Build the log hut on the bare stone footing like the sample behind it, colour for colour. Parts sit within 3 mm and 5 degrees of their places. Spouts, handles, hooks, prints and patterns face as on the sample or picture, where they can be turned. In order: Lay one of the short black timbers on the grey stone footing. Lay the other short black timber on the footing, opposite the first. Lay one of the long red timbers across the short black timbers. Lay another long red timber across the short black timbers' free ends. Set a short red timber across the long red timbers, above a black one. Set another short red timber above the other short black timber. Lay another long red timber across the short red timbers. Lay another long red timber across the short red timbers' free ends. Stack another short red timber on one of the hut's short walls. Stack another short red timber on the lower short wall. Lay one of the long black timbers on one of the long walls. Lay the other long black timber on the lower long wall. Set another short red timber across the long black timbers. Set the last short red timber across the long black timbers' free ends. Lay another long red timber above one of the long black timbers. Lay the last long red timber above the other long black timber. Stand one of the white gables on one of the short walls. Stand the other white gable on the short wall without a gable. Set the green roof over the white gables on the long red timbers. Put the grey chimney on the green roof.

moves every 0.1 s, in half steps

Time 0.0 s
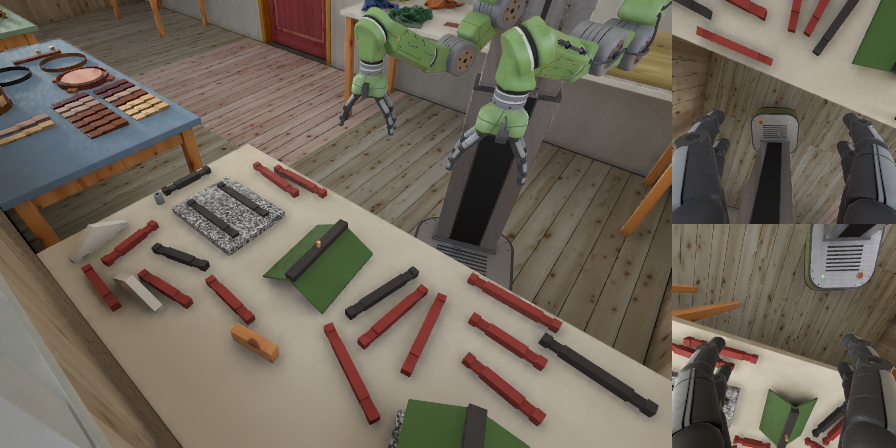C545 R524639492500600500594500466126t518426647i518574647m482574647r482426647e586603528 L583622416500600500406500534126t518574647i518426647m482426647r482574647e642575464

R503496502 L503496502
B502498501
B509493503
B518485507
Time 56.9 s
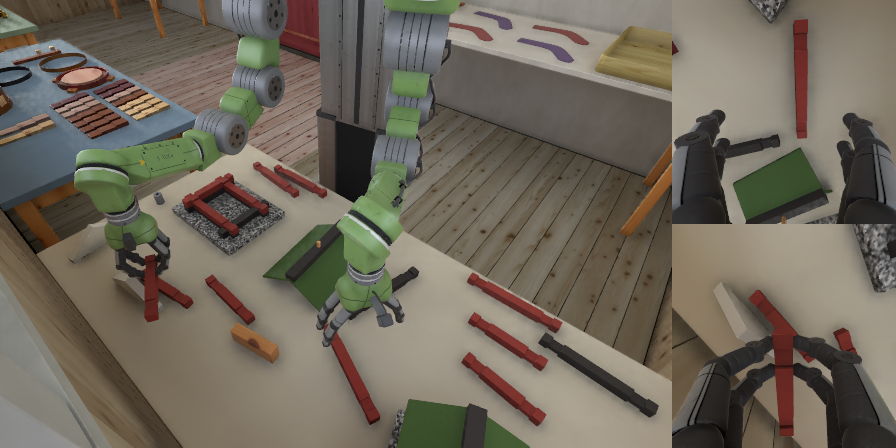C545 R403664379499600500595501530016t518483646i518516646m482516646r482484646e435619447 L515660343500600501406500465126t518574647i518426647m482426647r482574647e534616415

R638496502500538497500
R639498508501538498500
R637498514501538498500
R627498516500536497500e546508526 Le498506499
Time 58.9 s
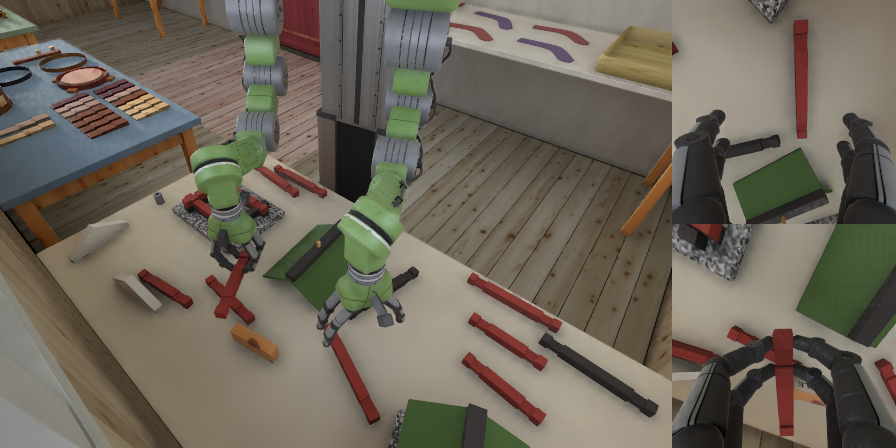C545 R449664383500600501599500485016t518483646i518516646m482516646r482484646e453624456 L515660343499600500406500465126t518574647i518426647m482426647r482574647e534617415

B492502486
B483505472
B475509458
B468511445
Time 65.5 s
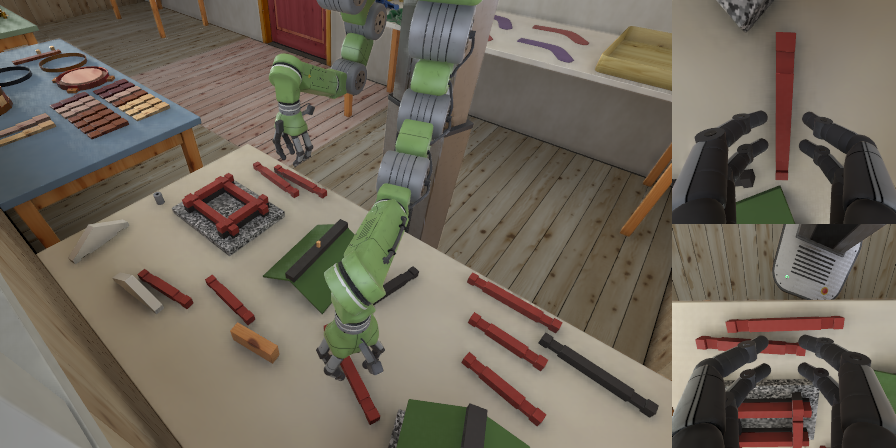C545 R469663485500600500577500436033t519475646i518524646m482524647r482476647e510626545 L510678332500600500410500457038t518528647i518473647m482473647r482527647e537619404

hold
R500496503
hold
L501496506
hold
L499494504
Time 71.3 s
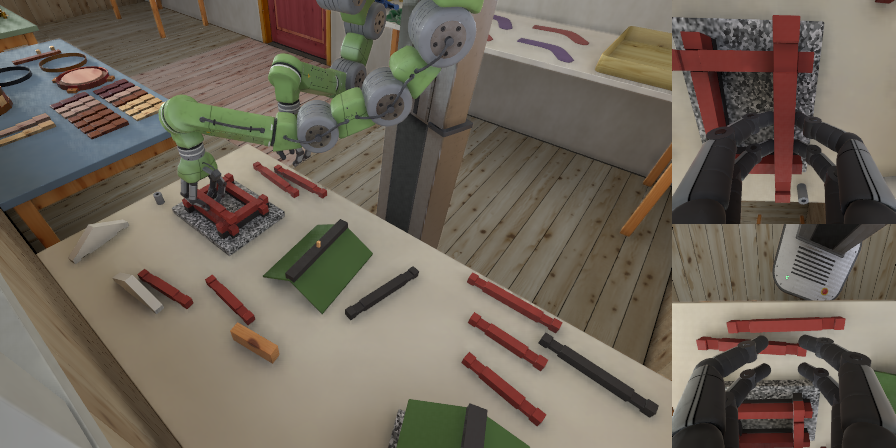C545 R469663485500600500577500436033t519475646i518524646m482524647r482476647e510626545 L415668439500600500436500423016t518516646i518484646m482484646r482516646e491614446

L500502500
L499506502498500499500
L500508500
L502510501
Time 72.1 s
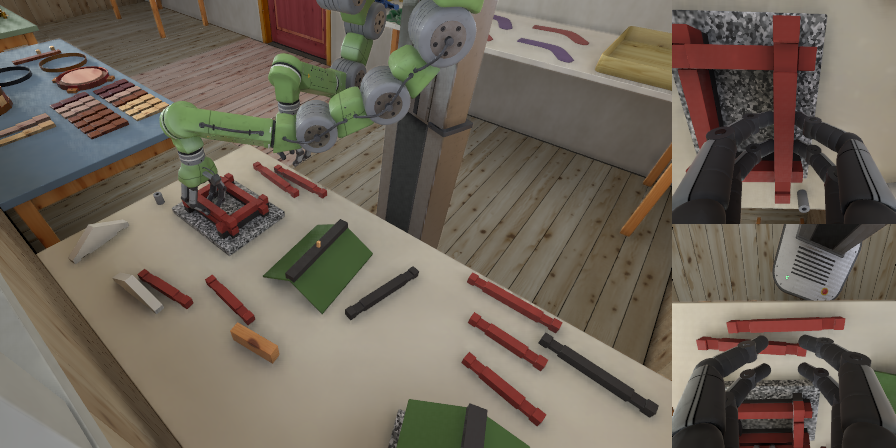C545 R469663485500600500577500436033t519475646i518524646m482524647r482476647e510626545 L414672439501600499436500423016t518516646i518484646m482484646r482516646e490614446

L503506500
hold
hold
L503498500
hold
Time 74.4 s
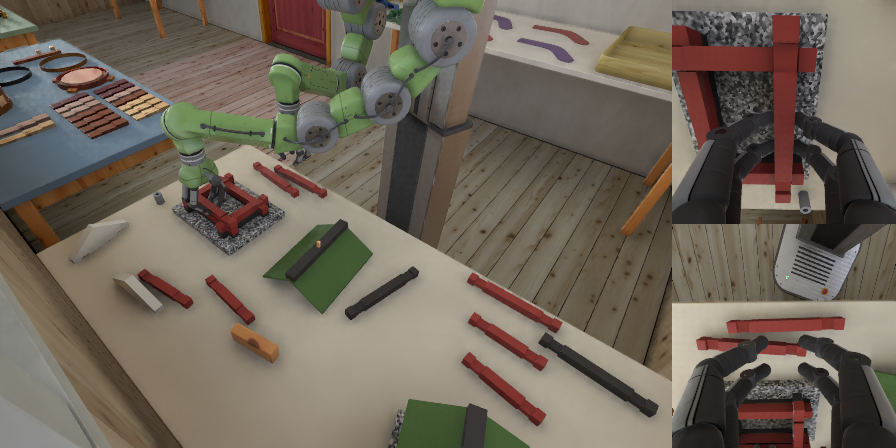C545 R469663485500600500577500436033t519475646i518524646m482524647r482476647e510626545 L414672439501600500436500424016t518516646i518484646m482484646r482516646e490615446

L502476501
L502476501
L503484500
hold
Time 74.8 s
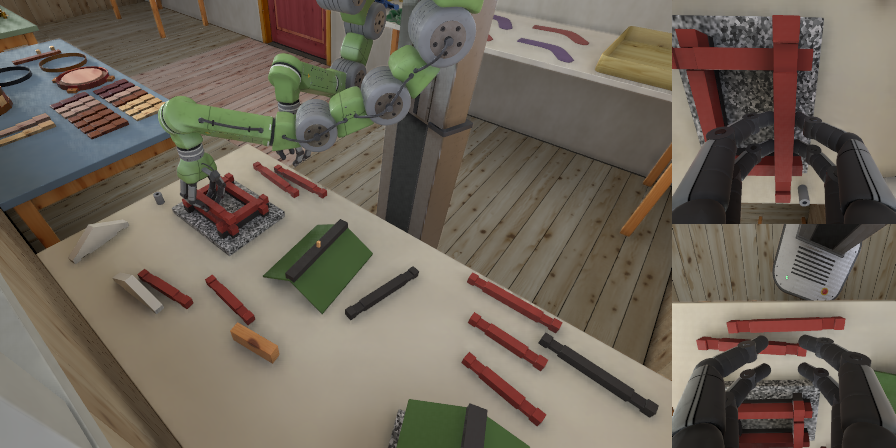C545 R469663486500600500577500436033t519475646i518524646m482524647r482476647e510626545 L414669439501600499436500424016t518516646i518484646m482484646r482516646e490614446

hold
hold
hold
L503500500
L503504500
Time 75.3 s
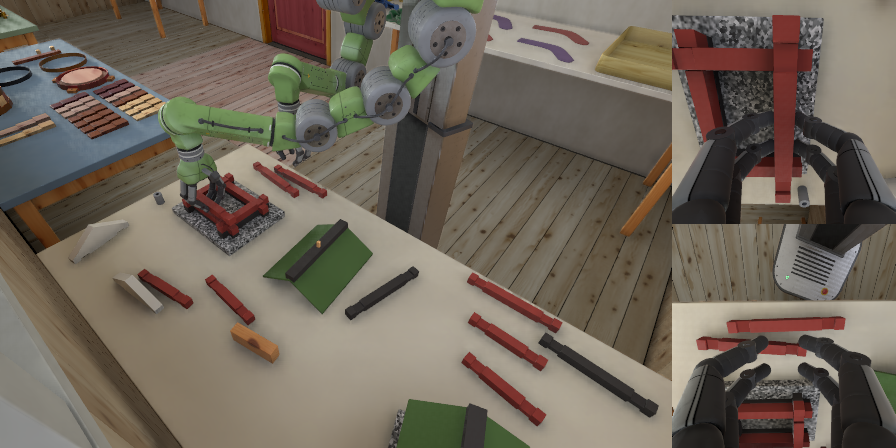C545 R469663485500600500577500436033t519475646i518524646m482524647r482476647e510626545 L414670439501600499436500424016t518516646i518484646m482484646r482516646e490614446

L503506500
L502506501
L502508501
L503508500
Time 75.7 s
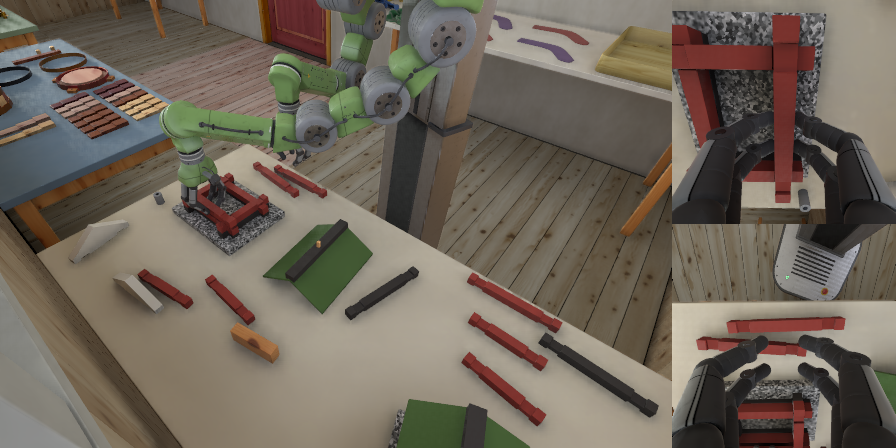C545 R469663485500600500577500436033t519475646i518524646m482524647r482476647e510626545 L414672439501600499436500424016t518516646i518484646m482484646r482516646e490614446

L504506498
L503504500
L503500500
hold
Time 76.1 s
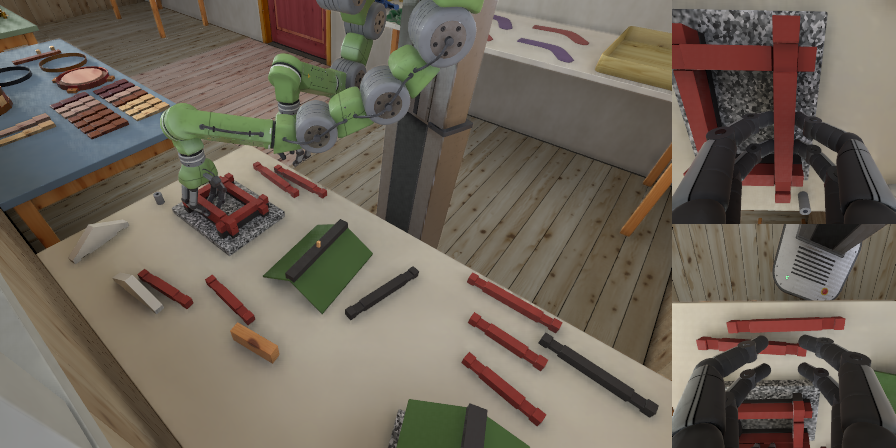C545 R469663485500600500577500436033t519475646i518524646m482524647r482476647e510626545 L414673439501600499436500424016t518516646i518484646m482484646r482516646e490614446

hold
R495496496 Lt500494498i500509497m500509497r500491497
R482496494 Lt500499500i500501500m500501500r500499500
R453496488e482488471 L503496500t500501500i500499500m500499500r500501500e500502500
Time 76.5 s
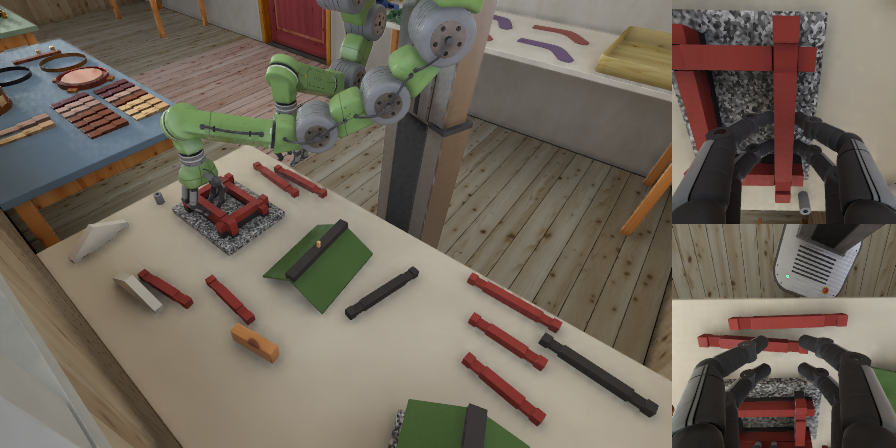C545 R466663485500600500577500436033t519475646i518524646m482524647r482476647e509626544 L414673439501600499436500424018t518517647i518483647m482483647r482517647e490615446

R424496486e472476458 Lt500501500i500499500m500499500r500501500e496500499
R397496498e462478452 Lt500502500i500498500m500498500r500502500e498502499
R381496518e455488454 L503496500t500503500i500498500m500498500r500503500e500504500
R379496547 L503494500t500508500i500492500m500492500r500509500
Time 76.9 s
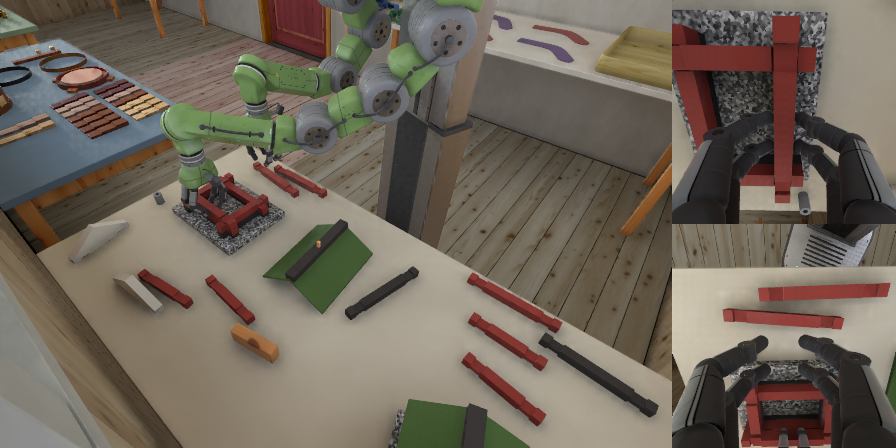C545 R444663486501600500577499436033t519475646i518524646m482524647r482476647e502621534 L414673439501600500436500424024t518520647i518480647m482480647r482520647e490615446

R387494572 L502488501i500492500m500492500
R406496594 L504478501t500505500
R422496609 L508466499t500502500
R440496621 L526448490t500501500
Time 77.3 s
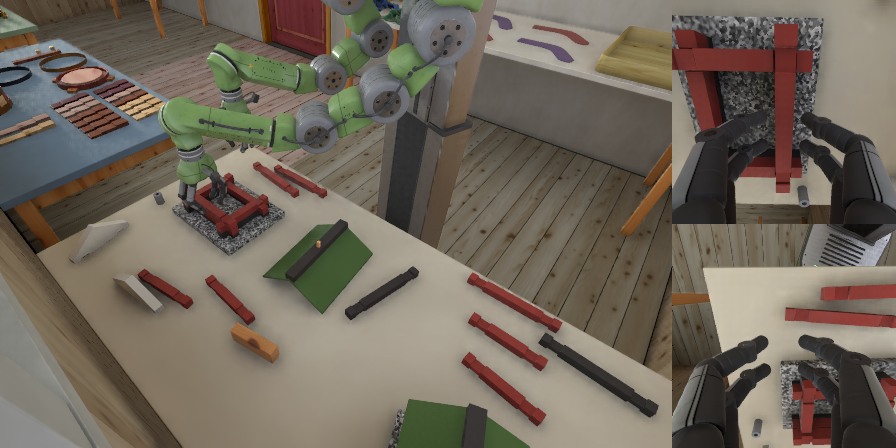C545 R425663506501600499577499436033t519475646i518524646m482524647r482476647e495619533 L414668439501600499436500424038t518527647i518473647m482473647r482527647e490615446

R454496626 L547438479
R468496630 L577452464
R480496632 L602476451
R493496635 L619494443
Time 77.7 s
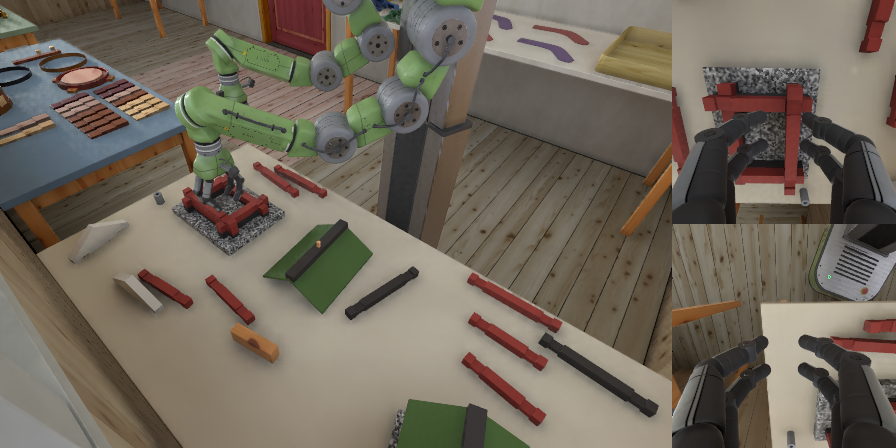C545 R418663533500600499577499436033t519475646i518524646m482524647r482476647e493618536 L431661431499600499436499423038t518527647i518473647m482473647r482527647e501620444

R503496635 L625496441
R516496635 L627498440
R526496635 L626498437
R538498632 L622498433
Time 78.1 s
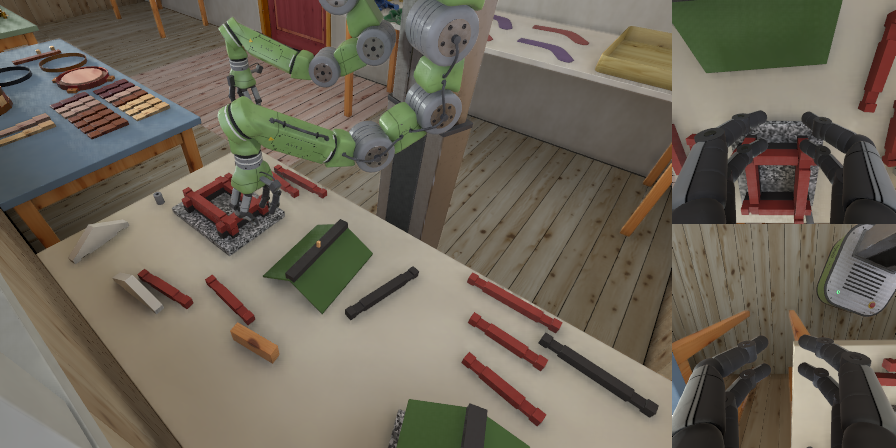C545 R421663561500600499577499436033t519475646i518524646m482524647r482476647e494617540 L456660418499600500436499423038t518527647i518473647m482473647r482527647e522625442

R549498628e508506516 L620498429
R561496622 L616498424
R572496615 L613498418
R588498605e519508505 L608500415
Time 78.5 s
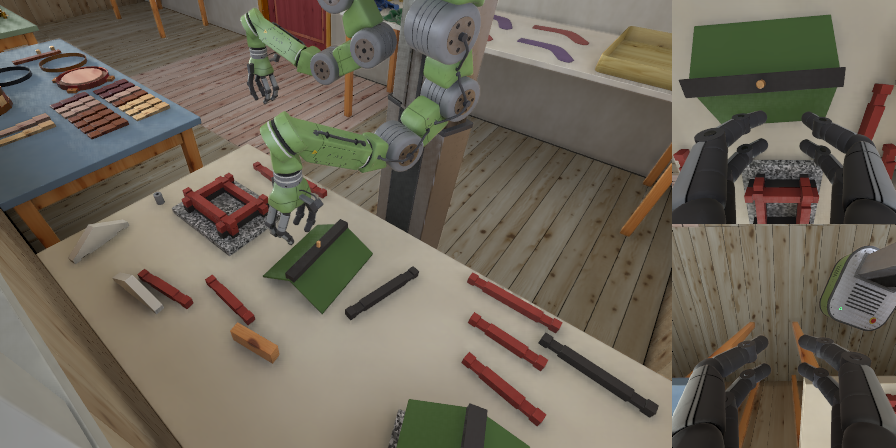C545 R434663585499600499577500436033t519475646i518524646m482524647r482476647e496616543 L479660402500600500436500423038t518527647i518473647m482473647r482527647e538625442

R598498595 L607498409
R610498580e526512493 L607498409
R617498565e527514485 L608498412
R613498544 L611500417
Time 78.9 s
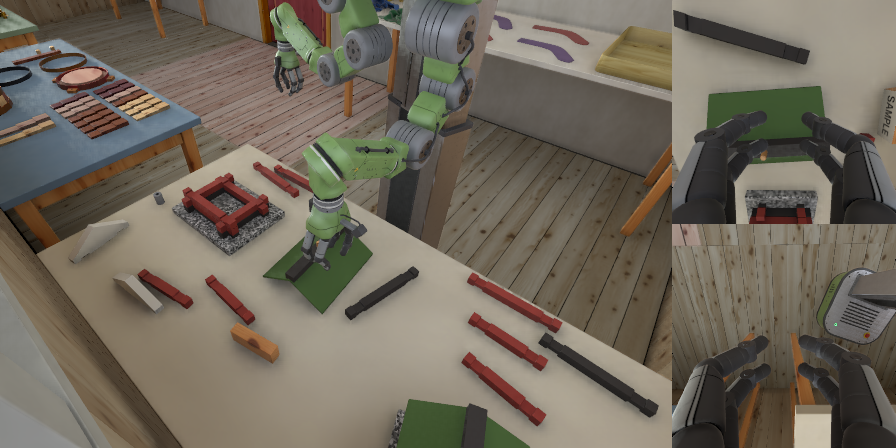C545 R457663601499600499577500436033t519475646i518524646m482524647r482476647e501618542 L501660384500600500436500423038t518527647i518473647m482473647r482527647e545623441

R597498526 L615498422
R567498512e515508481 L622498433
R538500504e506514489 L625498441
R514498501 L630500452
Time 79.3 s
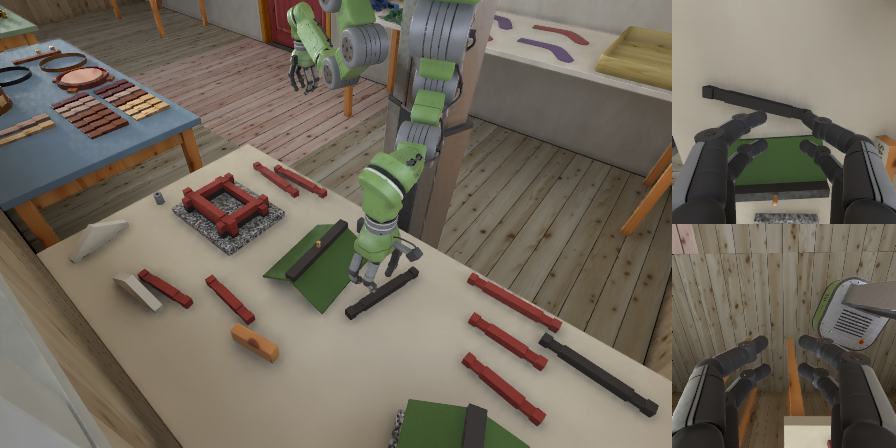C545 R468663603499600500577501436033t519475646i518524646m482524647r482476647e504619538 L523660371500600500436500423038t518527647i518473647m482473647r482527647e549622439

R504498501 L632502462
L636510473
L637518481
L638526489
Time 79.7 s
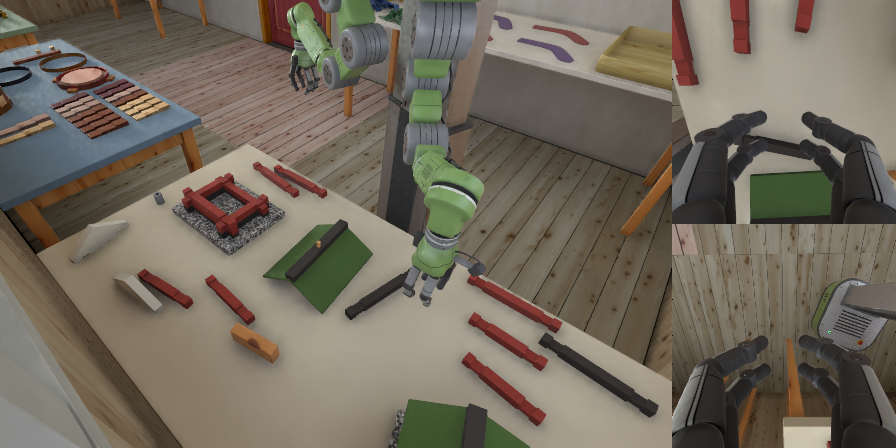C545 R469663603500600500577500436033t519475646i518524646m482524647r482476647e504619538 L553663365500600500436500423038t518527647i518473647m482473647r482527647e554621439

L641530496
L639532505501500498500
L638532512
L636532521
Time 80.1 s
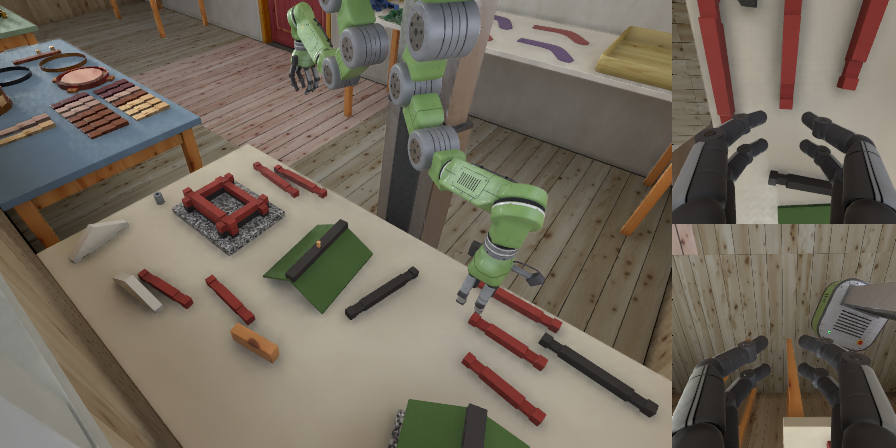C545 R469663603500600500577500436033t519475646i518524646m482524647r482476647e504619538 L582670366499600500436500423038t518527647i518473647m482473647r482527647e558623437

L633532531
L618528537
L596524537
L562518528
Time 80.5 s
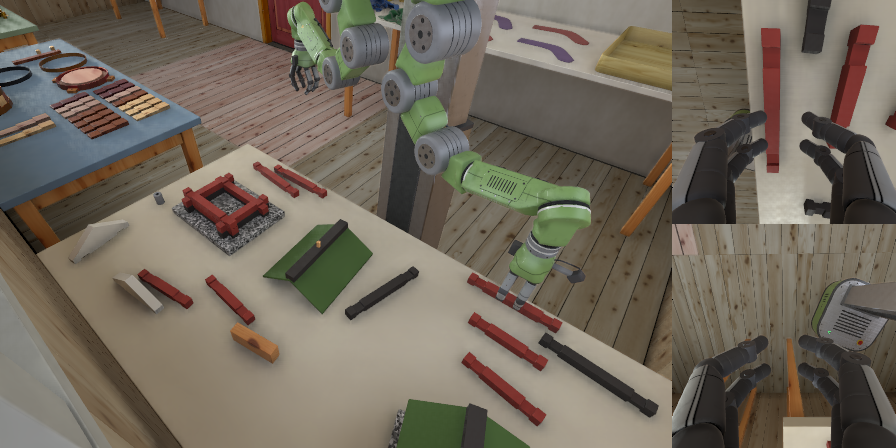C545 R469663603500600500577500436033t519475646i518524646m482524647r482476647e504619538 L604676373499600500436500423038t518527647i518473647m482473647r482527647e563624437

L532510518
L511502509
hold
hold
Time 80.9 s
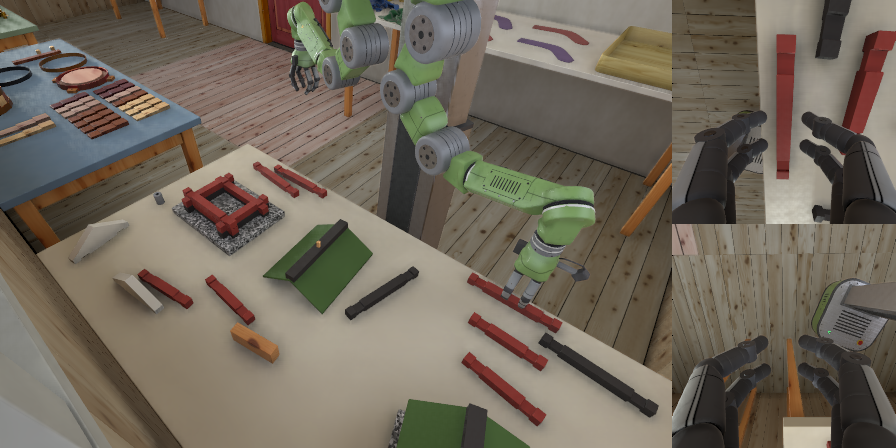C545 R469663603500600500577500436033t519475646i518524646m482524647r482476647e504619538 L606677374500600500436500423038t518527647i518473647m482473647r482527647e564625437

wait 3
R500498500 L499498502
hold
L499498502
R500498500
hold
L500500500t500497500i500503500m500503500r500497500
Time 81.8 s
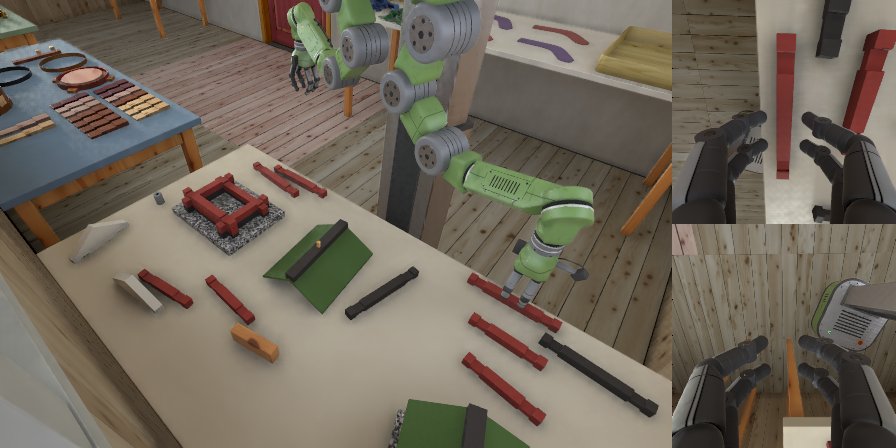C545 R469663603500600500577500436033t519475646i518524646m482524647r482476647e504619538 L606677375500600500436500423038t518527647i518473647m482473647r482527647e564625438

L499518502t500495500i500506500m500505500r500495500
L496536502t500495500m500505500r500495500
L496542502t500495500i500506500m500505500r500495500
R500498500 L499532502t500495500i500506500m500505500r500495500
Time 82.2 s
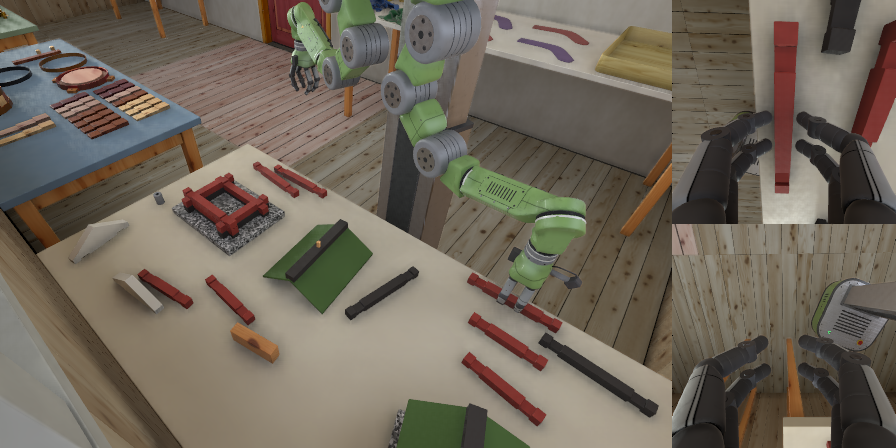C545 R469663603500600500577500436033t519475646i518524646m482524647r482476647e504619538 L606685375500600501436500424025t518520647i518480647m482479647r482521647e563627438

L500518500t500495500i500506500m500505500r500495500
L502506501t500495500i500506500m500505500r500495500
Lt500499500i500501500m500505500r500495500
L499498502t500499499i500502499m500501499r500499499
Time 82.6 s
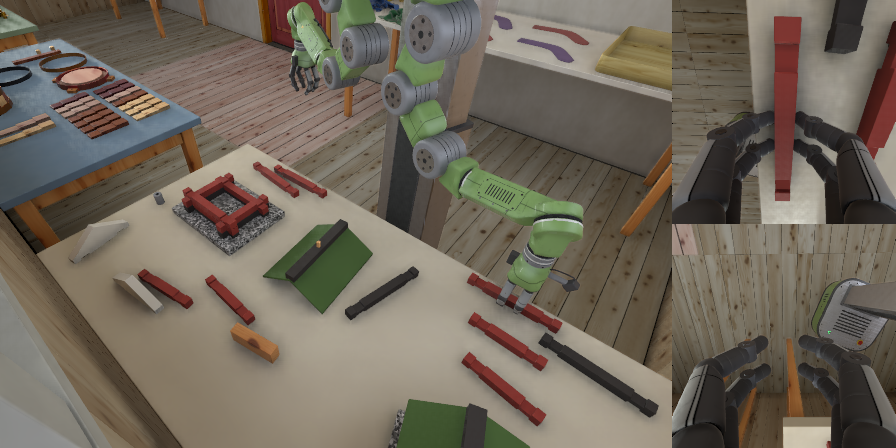C545 R469663603500600500577500436033t519475646i518524646m482524647r482476647e504619538 L606686375500600500436500423019t518518647i518483647m482483647r482518647e563628438

L499488502t500494498i500509497m500507498r500492497
L496474499t500488496i500516494m500514495r500485494
L483444492t500486494i500520491m500519492r500481492
L464418484
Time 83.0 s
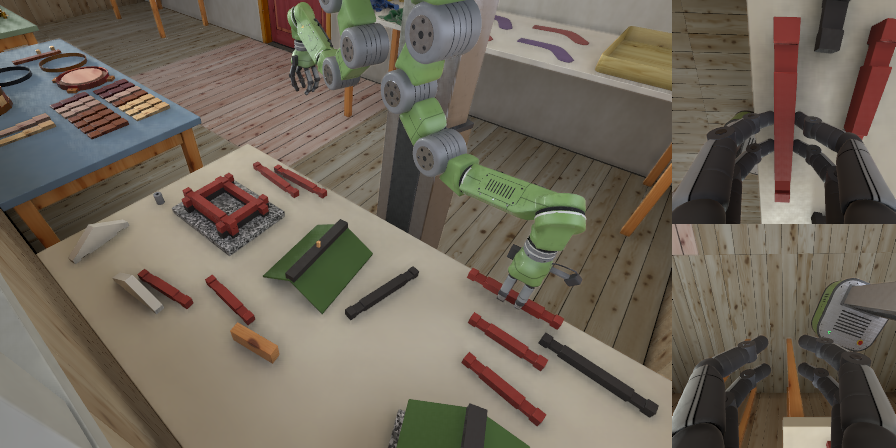C545 R469663603500600500577500436033t519475646i518524646m482524647r482476647e504619538 L604679374500600500436500423016t518516646i518484647m482484646r482516646e563627438

L434402474t500487495
L408402465i500519492
L386424466
L377450472499500502500
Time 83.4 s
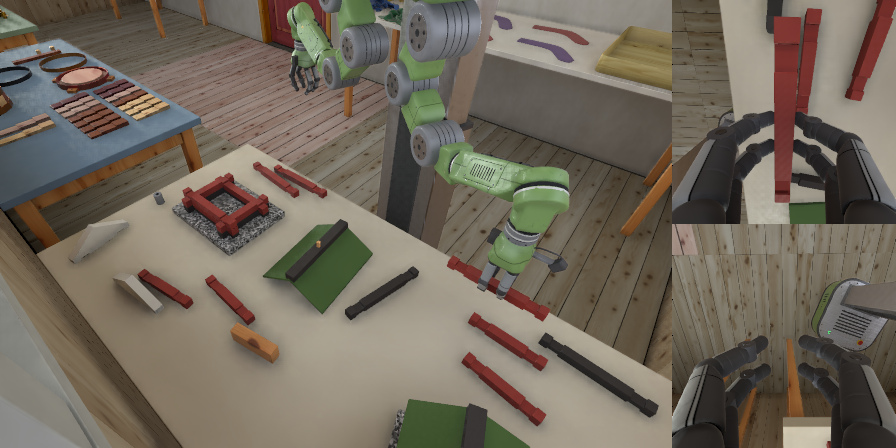C545 R469663603500600500577500436033t519475646i518524646m482524647r482476647e504619537 L584662367501600500436501424016t518516646i518484646m482484646r482516646e560620437

L374476479
L372490485
L370496494e478500508
L371498502
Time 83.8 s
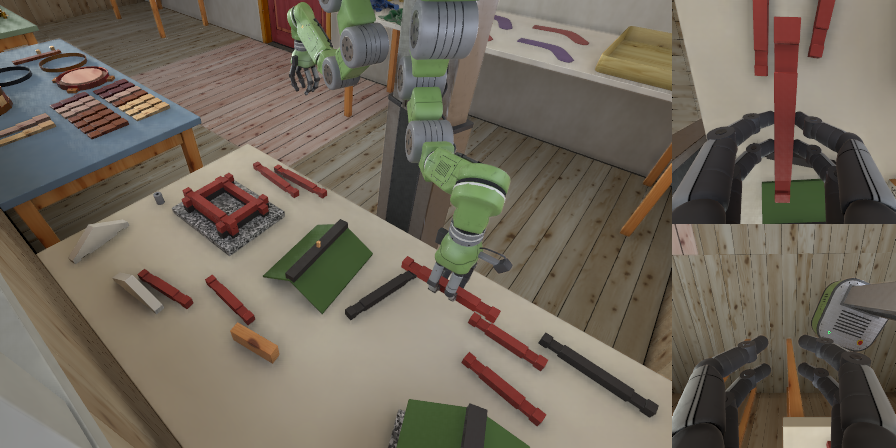C545 R469663603500600500577500436033t519475646i518524646m482524647r482476647e504619537 L557660365501600499436500423016t518516646i518484646m482484646r482516646e555619438

L372498511
L373500519
L374498528
L376498535
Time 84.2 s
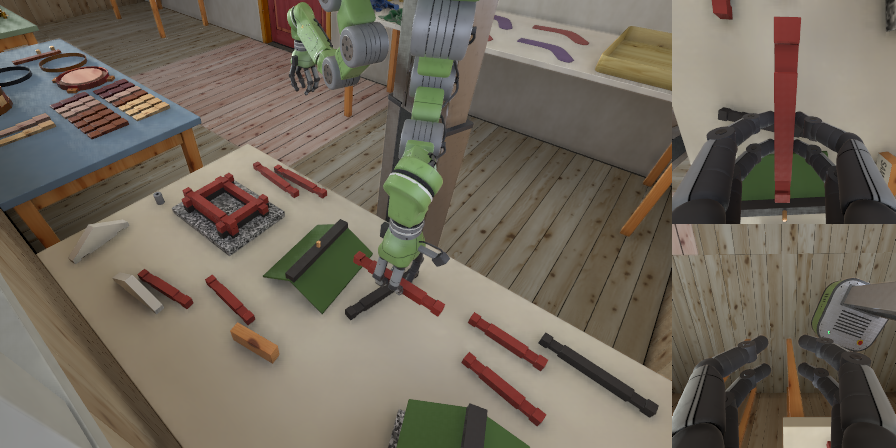C545 R469663603500600500577500436033t519475646i518524646m482524647r482476647e504619537 L534660368501600499436500423016t518516646i518484646m482484646r482516646e551620440

L378498544
L382496552
L388498562
L391498570
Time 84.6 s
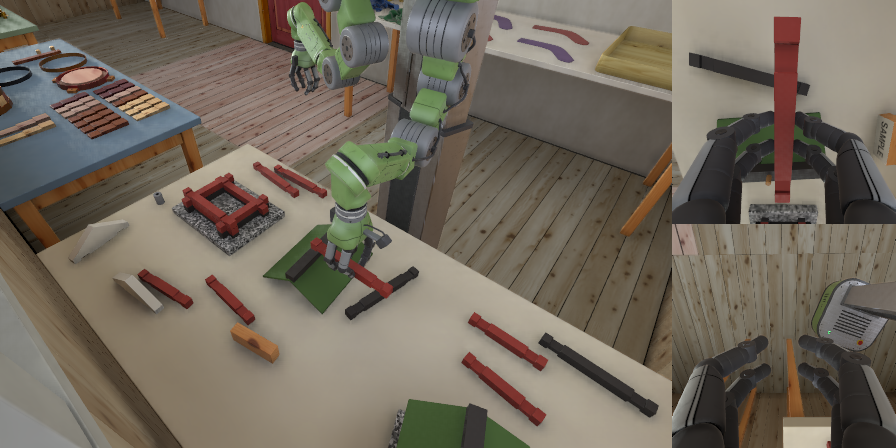C545 R469663603500600500577500436033t519475646i518524646m482524647r482476647e504619537 L507660380501600499436500423016t518516646i518484646m482484646r482516646e548622441

L398498578
L403496584
L408496591
L413498594
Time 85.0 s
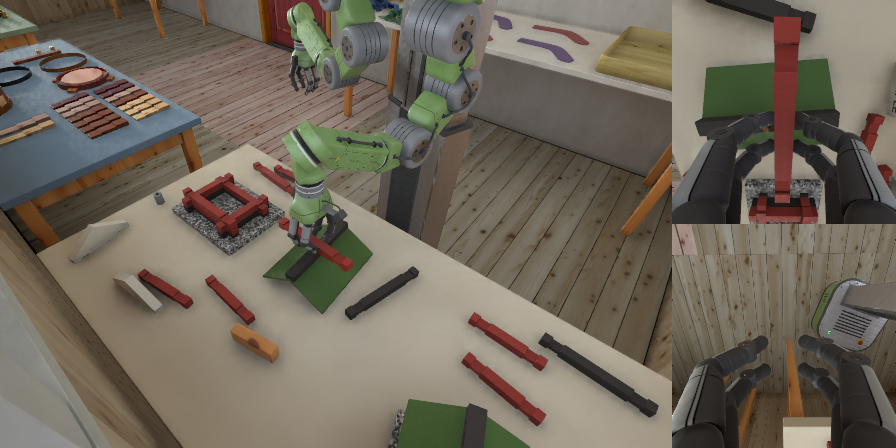C545 R469663603500600500577500436033t519475646i518524646m482524647r482476647e504619537 L487660398501600499436500423016t518516646i518484646m482484646r482516646e544623443

L418498598
L421498600
L422498602
L421498603503498502500
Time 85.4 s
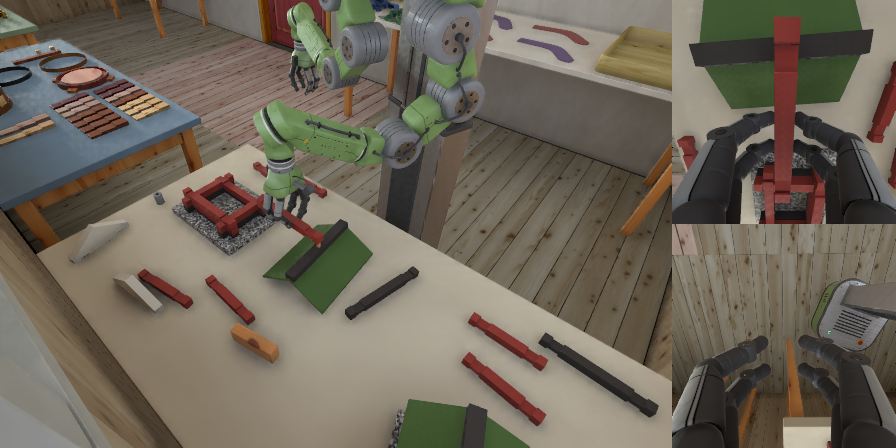C545 R469663603500600500577500436033t519475646i518524646m482524647r482476647e504619537 L470661419501600499436499423016t518516646i518484646m482484646r482516646e538624445

L419498602
L418500598
L414508596
L411514593
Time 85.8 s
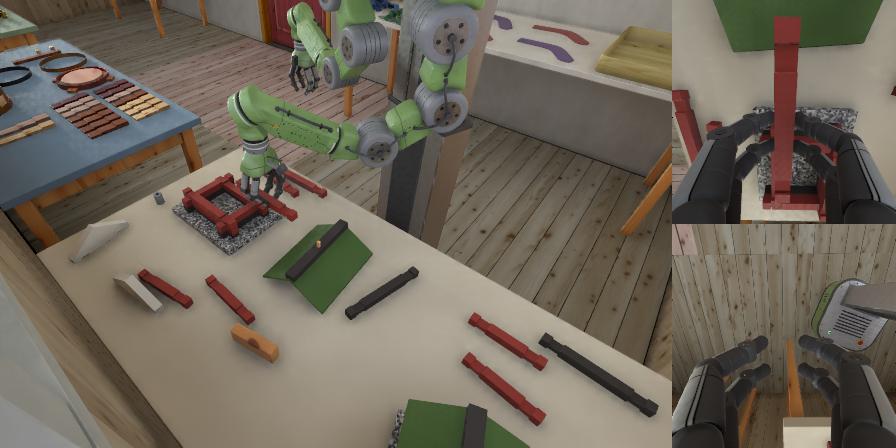C545 R469663603500600500577500436033t519475646i518524646m482524647r482476647e504619537 L453662439501600499436500423016t518516646i518484646m482484646r482516646e526626447

L410520592
L413520587
L421520578
L438516563
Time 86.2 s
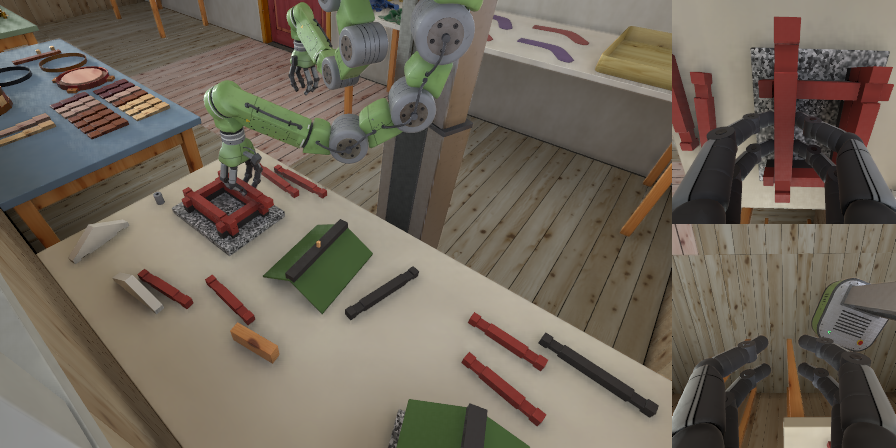C545 R468664603500600500577500436033t519475646i518524646m482524647r482476647e504619537 L435668456501600499436500423016t518516646i518484646m482484646r482516646e510627453

L461508540
L482502519
L495498506
Le510442500
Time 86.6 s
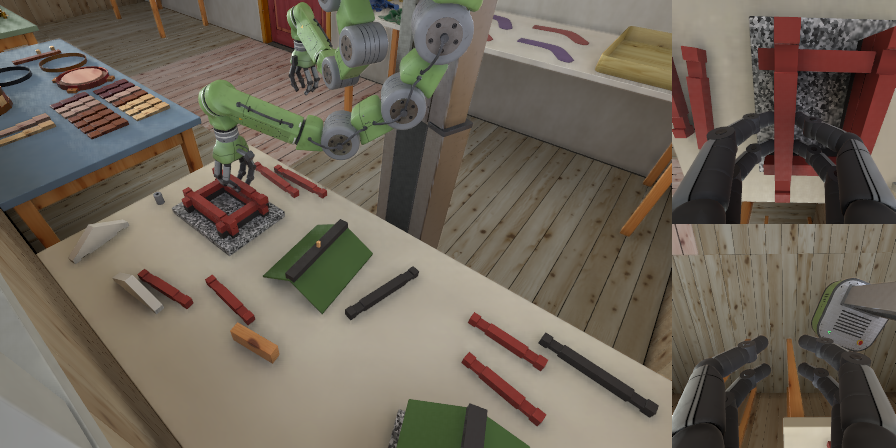C545 R469663603500600500577500436033t519475646i518524646m482524647r482476647e504619537 L431669460500600500436500423016t518516646i518484646m482484646r482516646e505626455

hold
hold
hold
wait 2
L506496499
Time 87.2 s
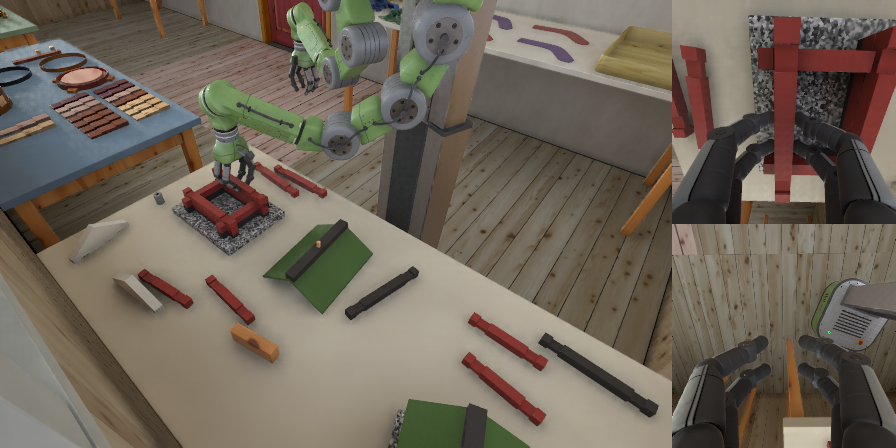C545 R469664603500600500577500436033t519475646i518524646m482524647r482476647e504619537 L431669460500600500436500423016t518516646i518484646m482484646r482516646e505626455

hold
L504496498
hold
hold
L503498500498500499500
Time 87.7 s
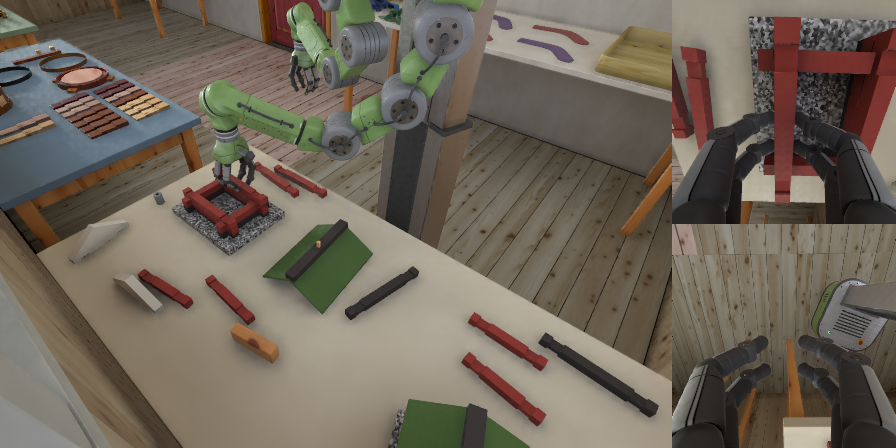C545 R469664603500600500577500436033t519475646i518524646m482524647r482476647e504619537 L431669460500600500436500423016t518516646i518484646m482484646r482516646e505626455

L503502500
L503506500498500499500
L503506500
L503508500
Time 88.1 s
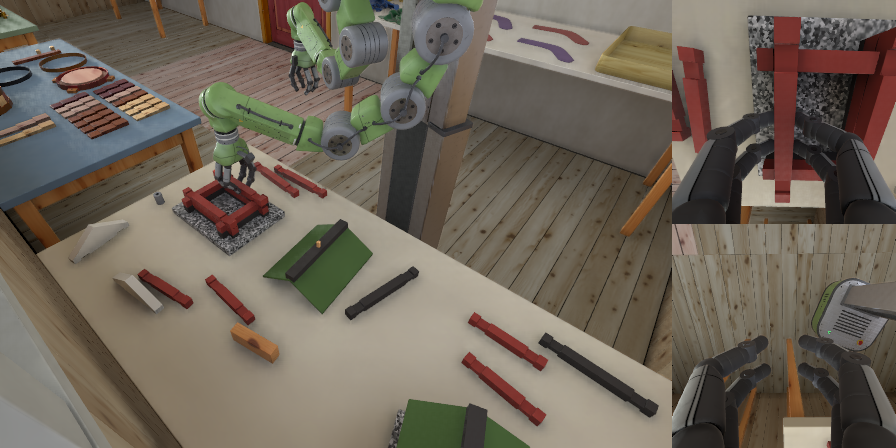C545 R469664603500600500577500436033t519475646i518524646m482524647r482476647e504619537 L431671460501600499436500423016t518516646i518484646m482484646r482516646e505626455

L503508500500500500500
L503508500
L503504500
L503502500
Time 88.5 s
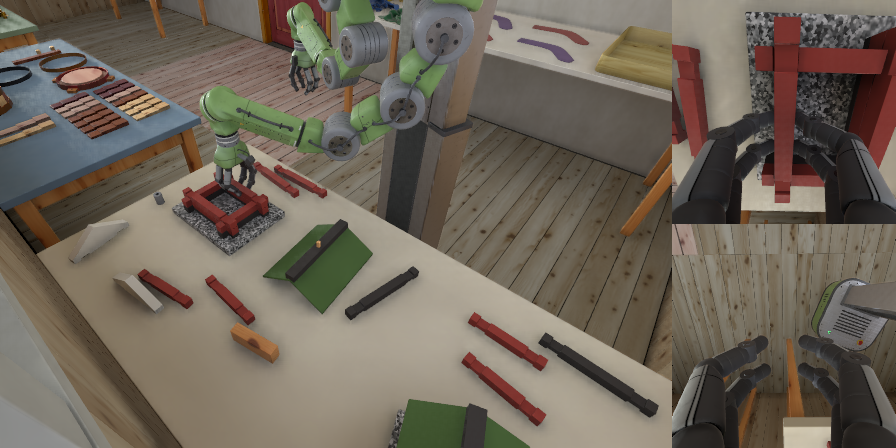C545 R469664603500600500577500436033t519475646i518524646m482524647r482476647e504619537 L431673460501600499436500423016t518516646i518484646m482484646r482516646e505627455

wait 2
Lt500492497i500511496m500511496r500490496
L503496500t500499500i500502500m500502500r500498500
Lt500501500i500499500m500499500r500501500
Lt500501500i500499500m500499500r500501500
Lt500502500i500498500m500498500r500501500
Lt500502500i500498500m500498500r500502500
L504494498t500507500i500492500m500493500r500508500
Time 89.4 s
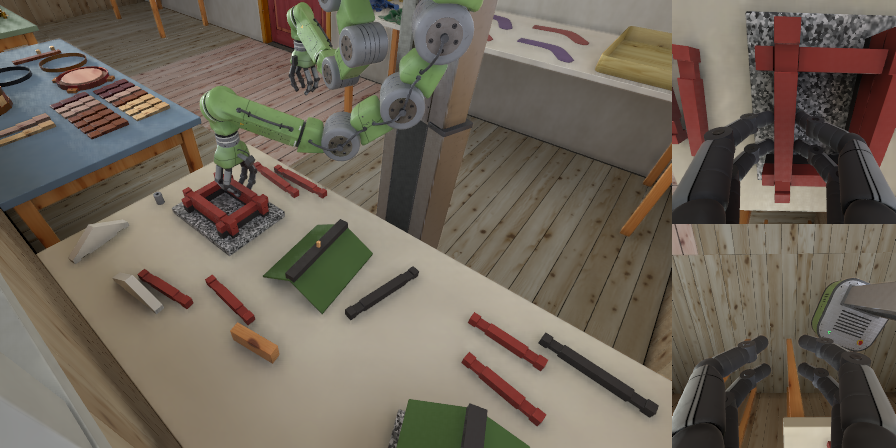C545 R469664603500600500577500436033t519475646i518524646m482524647r482476647e504619537 L431673460501600499436500423023t518520647i518481647m482481647r482519647e505627455

L504490498t500508500i500492500m500492500r500509500
L502478497r500506500
L505466494
L515448478m500498500r500501500
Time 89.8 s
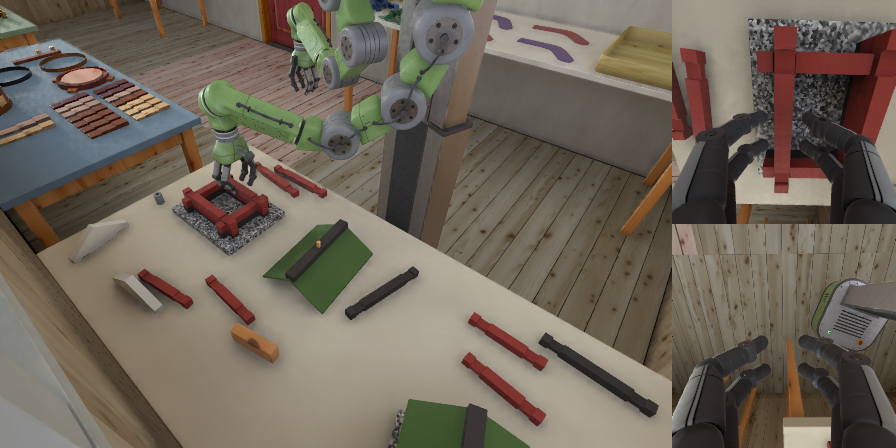C545 R469664603500600500577500436033t519475646i518524646m482524647r482476647e504619537 L431668459501600499436500423038t518527647i518474647m482474647r482527647e505626455

L529440457
L549454429
L566478404501502498500
L580492390
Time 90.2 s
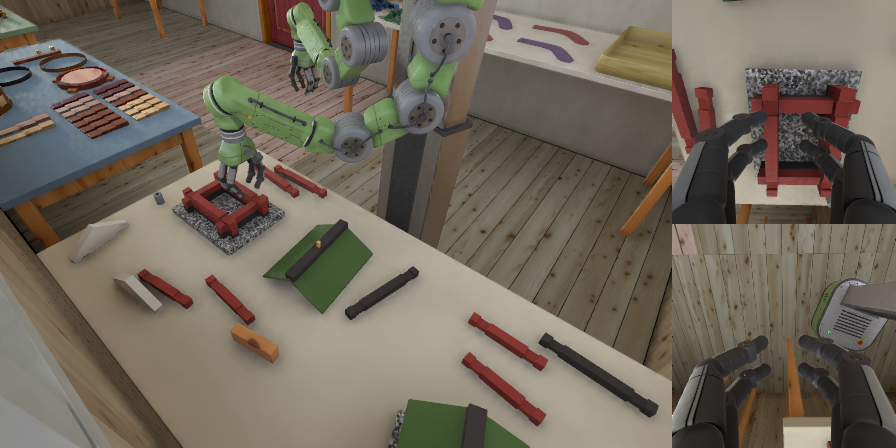C545 R469664603500600500577500436033t519475646i518524646m482524647r482476647e504619537 L442661443501600500436500423038t518527647i518473647m482473647r482527647e512624450

L585496386
L588498389
L590498393
L595496396498502499500
